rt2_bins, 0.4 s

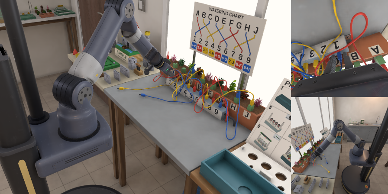R 676 182 891, 68 -5 -73, 7 100 0, 26. Base. Camera -159 -787 1532, 48 70 -53, 83 -55 1

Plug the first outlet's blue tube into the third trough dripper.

0 114 129 142 128 129 128 195 128 128 128
